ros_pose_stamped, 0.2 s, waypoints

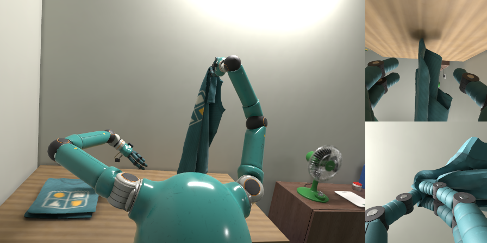R 520 -165 738, 100 0 -9, -9 0 -100, 0, tips 0 -14 144, 12 -1 145, -12 -1 144. L 529 144 189, -2 -82 -57, 100 -1 -1, 75, tips 0 47 145, 12 -45 147, -12 -45 147. Base. Camera -677 250 669, 96 -23 -18, -21 -97 14
right_pose: {position: {x: 0.5204, y: -0.1648, z: 0.7380}, orientation: {x: -0.520, y: 0.523, z: -0.478, w: 0.477}}
right_gripper: {position: 0.0000}
right_thumb: {thumb_x: 0.0000, thumb_y: -0.0142, thumb_z: 0.1439}
right_index: {index_x: 0.0115, index_y: -0.0011, index_z: 0.1449}
right_middle: {middle_x: -0.0115, middle_y: -0.0012, middle_z: 0.1441}
left_pose: {position: {x: 0.5294, y: 0.1442, z: 0.1892}, orientation: {x: 0.628, y: 0.626, z: -0.333, w: 0.322}}
left_gripper: {position: 0.0750}
left_thumb: {thumb_x: 0.0000, thumb_y: 0.0468, thumb_z: 0.1453}
left_index: {index_x: 0.0115, index_y: -0.0452, index_z: 0.1465}
left_middle: {middle_x: -0.0115, middle_y: -0.0453, middle_z: 0.1469}
base: {forward: 0.0000, left: 0.0000, turn_left: 0.000}

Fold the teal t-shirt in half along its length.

right_pose: {position: {x: 0.5208, y: -0.1652, z: 0.7376}, orientation: {x: -0.522, y: 0.523, z: -0.478, w: 0.475}}
right_thumb: {thumb_x: 0.0000, thumb_y: 0.0037, thumb_z: 0.1352}
right_index: {index_x: 0.0115, index_y: -0.0151, index_z: 0.1372}
right_middle: {middle_x: -0.0115, middle_y: -0.0125, middle_z: 0.1381}
left_pose: {position: {x: 0.5297, y: 0.1446, z: 0.1894}, orientation: {x: 0.628, y: 0.626, z: -0.333, w: 0.322}}
left_thumb: {thumb_x: 0.0000, thumb_y: 0.0469, thumb_z: 0.1452}
left_index: {index_x: 0.0115, index_y: -0.0449, index_z: 0.1465}
left_middle: {middle_x: -0.0115, middle_y: -0.0452, middle_z: 0.1472}
base: {forward: -0.0002, left: 0.0004, turn_left: 0.000}
